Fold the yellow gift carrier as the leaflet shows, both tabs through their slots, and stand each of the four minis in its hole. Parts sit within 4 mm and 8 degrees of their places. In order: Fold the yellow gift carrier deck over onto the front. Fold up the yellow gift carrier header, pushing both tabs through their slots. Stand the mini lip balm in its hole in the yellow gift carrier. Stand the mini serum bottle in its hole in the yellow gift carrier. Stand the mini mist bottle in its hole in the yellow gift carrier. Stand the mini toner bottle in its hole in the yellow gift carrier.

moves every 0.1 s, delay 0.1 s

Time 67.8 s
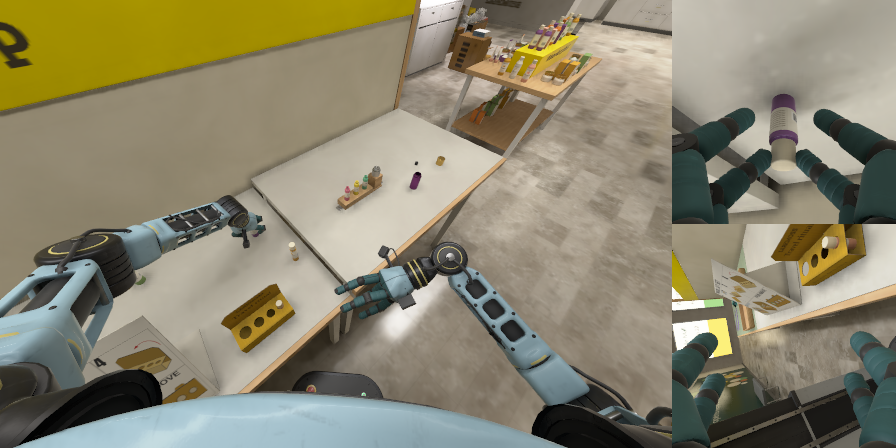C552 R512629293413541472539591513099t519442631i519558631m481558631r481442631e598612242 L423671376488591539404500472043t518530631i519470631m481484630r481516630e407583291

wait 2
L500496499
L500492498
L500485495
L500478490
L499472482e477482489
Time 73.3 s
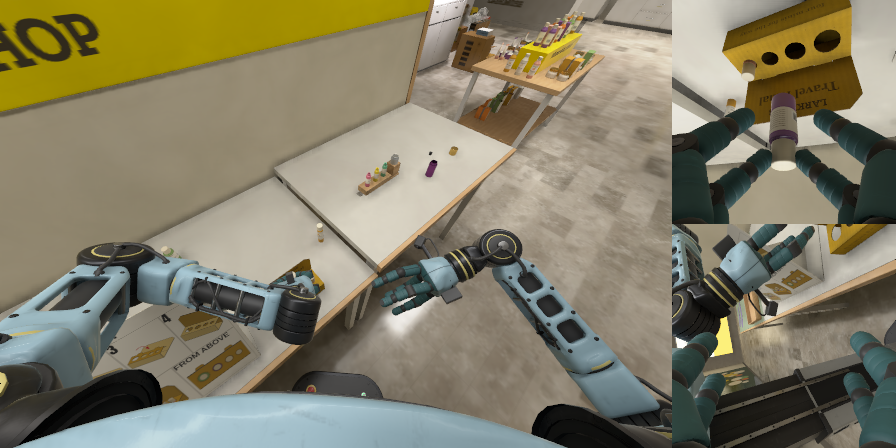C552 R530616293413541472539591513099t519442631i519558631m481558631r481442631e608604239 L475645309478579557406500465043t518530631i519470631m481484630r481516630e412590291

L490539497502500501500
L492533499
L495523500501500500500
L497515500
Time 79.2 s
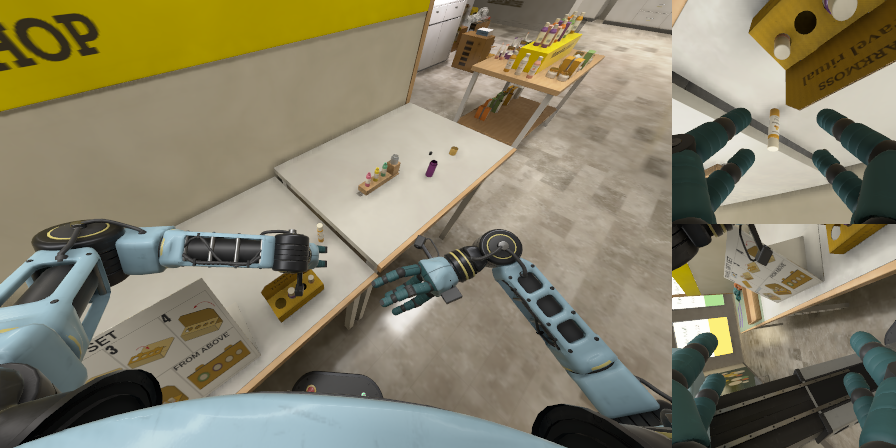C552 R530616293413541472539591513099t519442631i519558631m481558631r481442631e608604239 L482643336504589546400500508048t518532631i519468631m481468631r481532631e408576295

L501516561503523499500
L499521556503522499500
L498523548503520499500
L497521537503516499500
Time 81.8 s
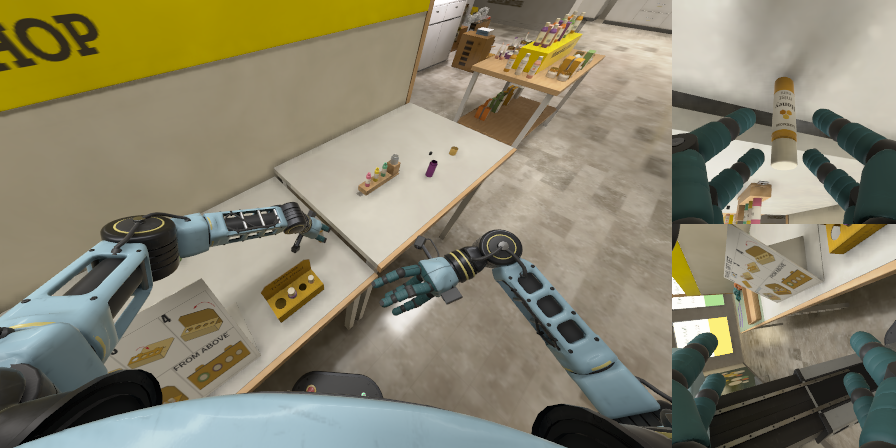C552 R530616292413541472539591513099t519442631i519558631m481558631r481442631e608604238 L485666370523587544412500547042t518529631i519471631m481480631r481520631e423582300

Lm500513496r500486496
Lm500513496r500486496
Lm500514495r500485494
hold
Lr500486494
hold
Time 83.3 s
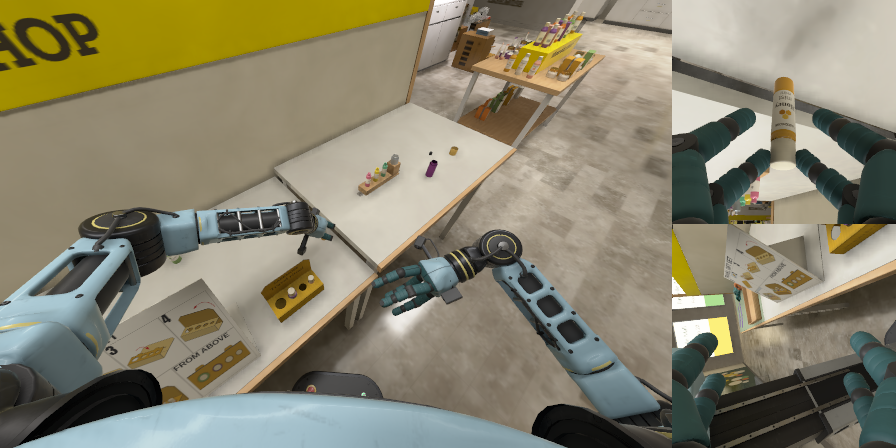C552 R530616292413541472539591513099t519442631i519558631m481558631r481442631e608604238 L492649358514584553404498529042t518529631i519471631m481483630r481516630e418578300

L515465445507478500500
L511471441507478499500
L505478439507478499500e512511500
L499485439506479500500
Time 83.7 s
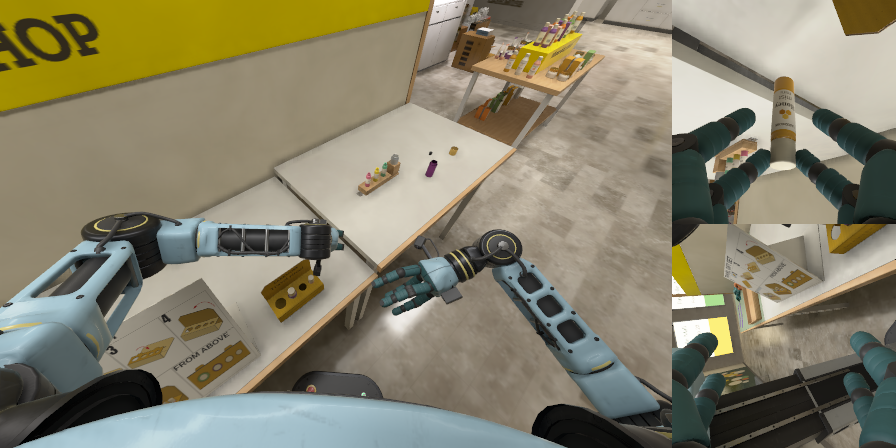C552 R530616292413541472539591513099t519442631i519558631m481558631r481442631e608604238 L495640341502580560400497507042t518529631i519471631m481483630r481516630e419581300

L491494442506480500500
L485501447506481500500
L479510454506482500500
L475517460505483501500
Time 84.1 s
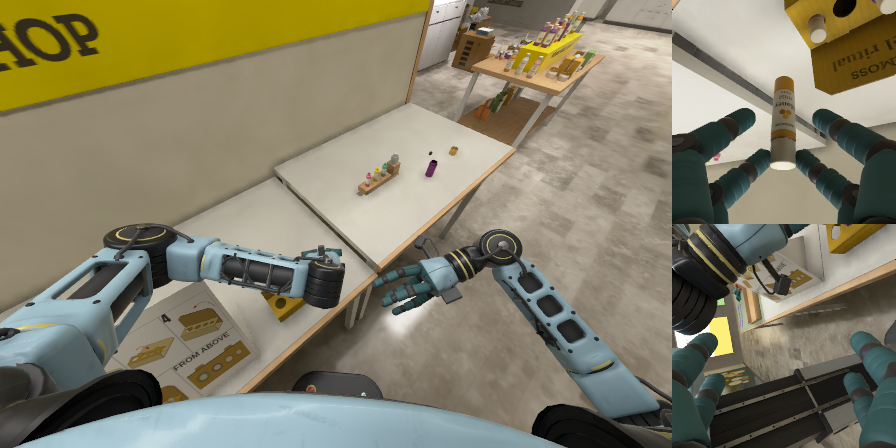C552 R530616292413541472539591513099t519442631i519558631m481558631r481442631e608604239 L491639323488575565401498484042t518529631i519471631m481483630r481516630e422587297

L473524469504484501500
L474529477504486501500
L478529487503489500500
L483526493502493500500e497508493
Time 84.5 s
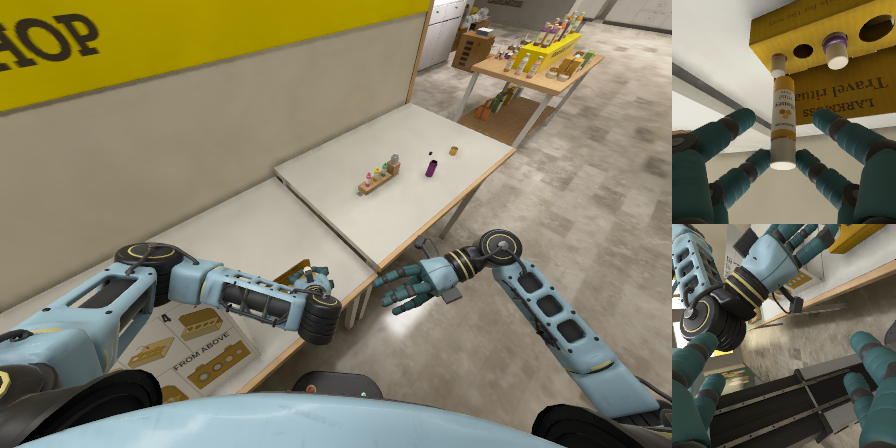C552 R530616293413541472539591513099t519442631i519558631m481558631r481442631e608604239 L482648315477572566405499468042t518529631i519471631m481483630r481515630e421594292

L489520497501496500500
L494514499
hold
hold
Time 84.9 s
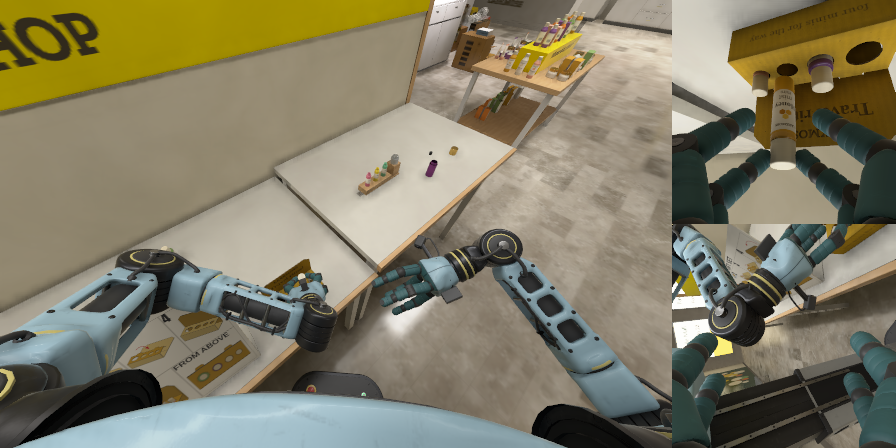C552 R530616293413541472539591513099t519442631i519558631m481558631r481442631e608604239 L479653315475571566407500464042t518529631i519471631m481483630r481515630e421595291

hold
hold
L497502499500501499500
L495505498500502499500
L496506496501502499500
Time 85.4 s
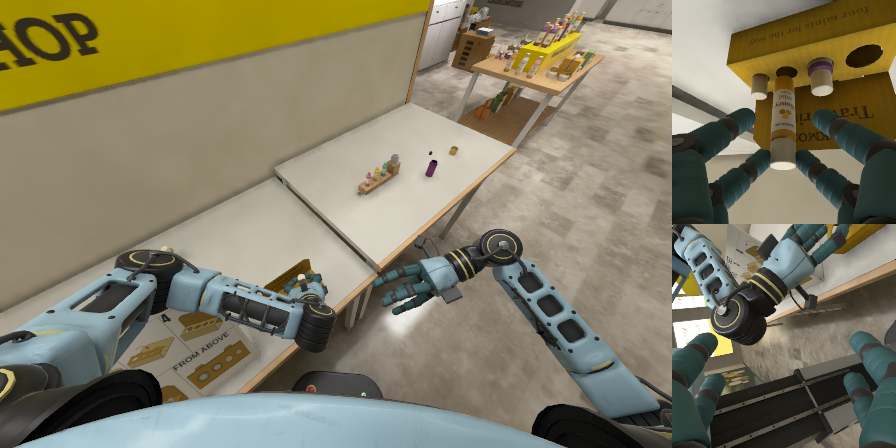C552 R530616293413541472539591513099t519442631i519558631m481558631r481442631e608604239 L479654315476571566406500465042t518529631i519471631m481483630r481515630e420595291

L498505495
L500504495
L501504495500500499500
L501503497498500499500
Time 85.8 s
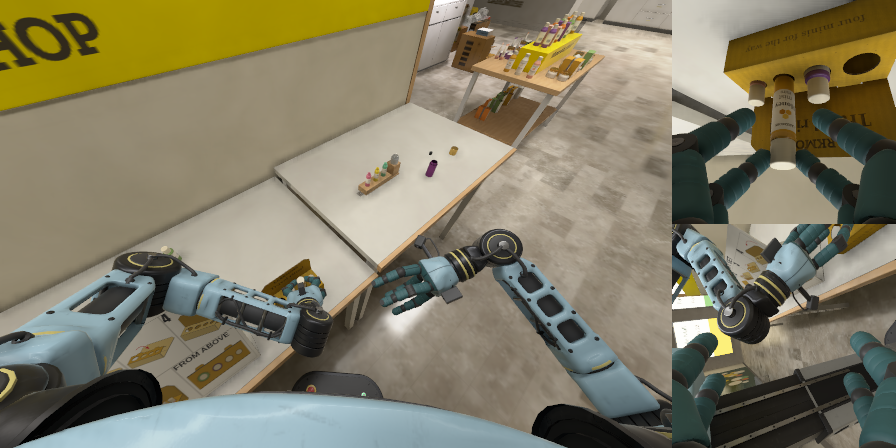C552 R530616293413541472539591513099t519442631i519558631m481558631r481442631e608604239 L479656313477571566406501466042t518529631i519471631m481483630r481515630e419595290

L499503500496500498500
L498502505492500497500
L496503508489500496500
L495506511487500495500
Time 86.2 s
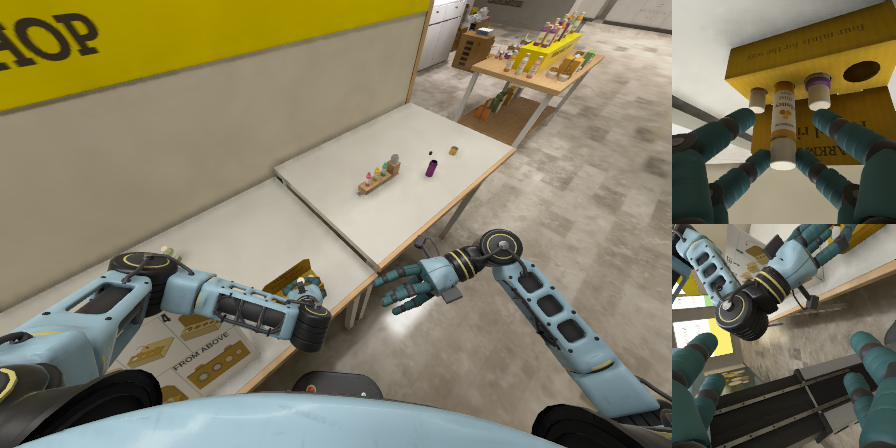C552 R530616293413541472539591513099t519442631i519558631m481558631r481442631e608604239 L478657314479577561406501466042t518529631i519471631m481483630r481515630e417594290

L494510512486500495500
L496514509489500496500
L497517506
L499516502497500498500
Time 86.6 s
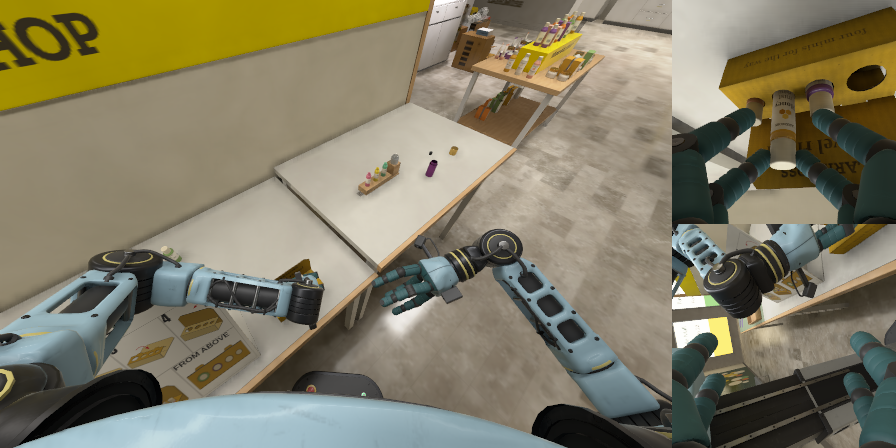C552 R530616293413541472539591513099t519442631i519558631m481558631r481442631e608604239 L477662318482585550406501466042t518529631i519471631m481483630r481515630e414592290

L499513500
L499508499
hold
hold
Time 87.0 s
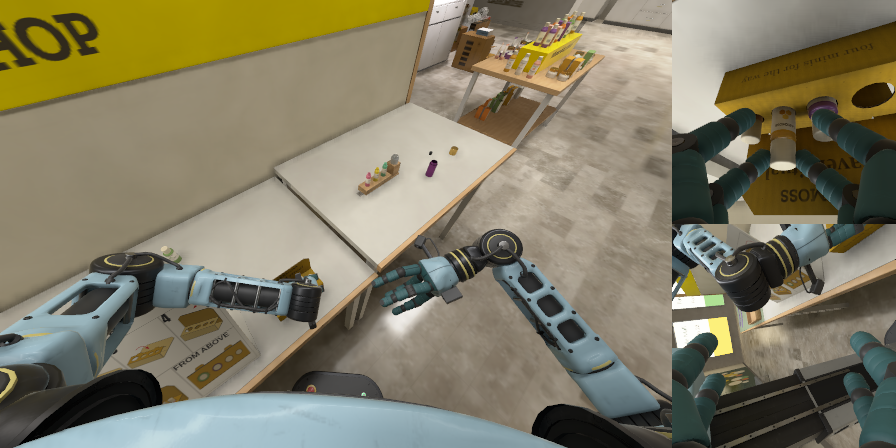C552 R530616293413541472539591513099t519442631i519558631m481558631r481442631e608604239 L477666318483586549406501466042t518529631i519471631m481483630r481515630e414593289

hold
Lm500507498r500493498
Lm500501500r500501500
Lt500502500i500498500m500498500r500502500
Lt500505500i500495500m500496500r500504500
Lm500488500r500511500
Lt500501500i500499500m500487500r500514500
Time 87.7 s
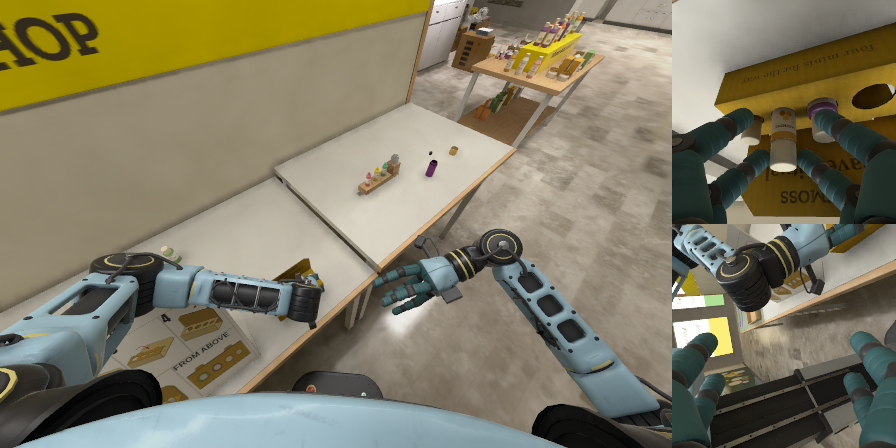C552 R530616293413541472539591513099t519442631i519558631m481558631r481442631e608604239 L477666318483586549406501466049t518533631i519468631m481479631r481520631e414593289

Lr500511500
Lm500495500
hold
hold
L500498499
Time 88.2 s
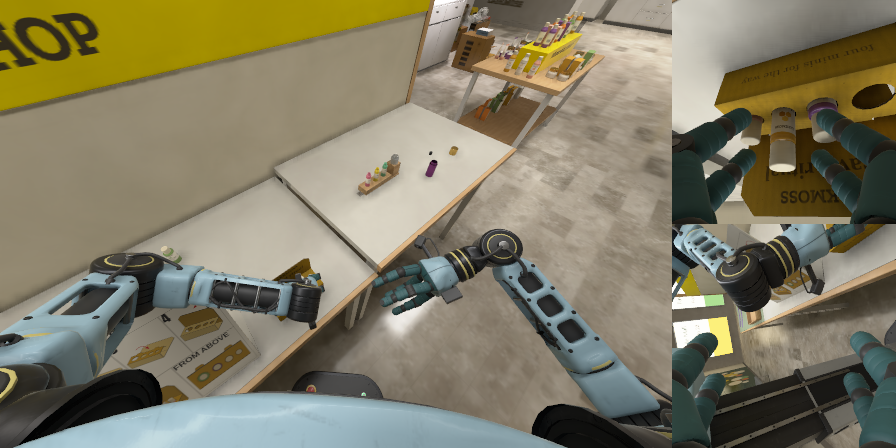C552 R530616293413541472539591513099t519442631i519558631m481558631r481442631e608604239 L477666318483586549406501466047t518532631i519468631m481469631r481531631e414593289

L500495498
L501487497
L501479496e499492505
L500468496
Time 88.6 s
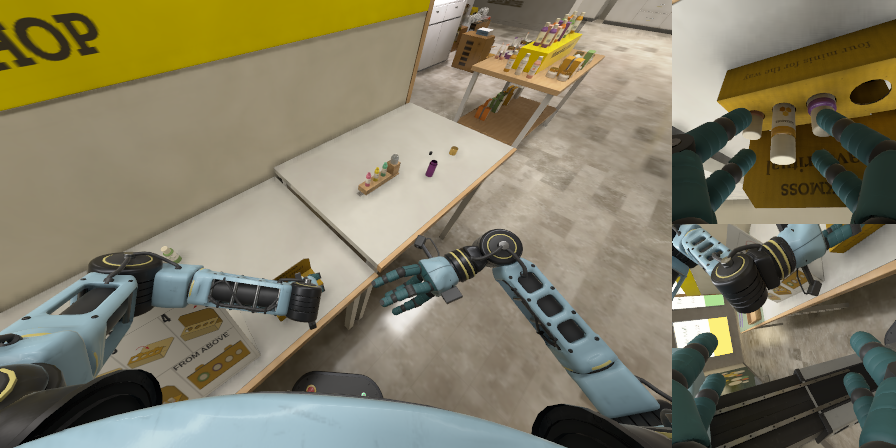C552 R530616293413541472539591513099t519442631i519558631m481558631r481442631e608604239 L477662317484586549406502466047t518532631i519468631m481469631r481531631e413592290

L496459498500499501500
L489453505500498501500
L480452513500496501500
L470456523500495500500
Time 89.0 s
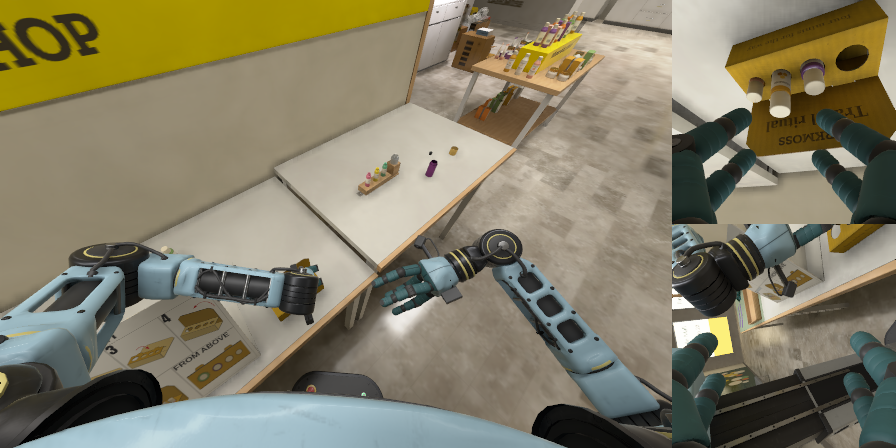C552 R530616293413541472538591513099t519442631i519558631m481558631r481442631e608604239 L474647319482586548407501464047t518532631i519468631m481469631r481531631e409586291

L461463531500495500500
L454472536500495500500
L448483537500495501500e468472484
L444493536500495501500
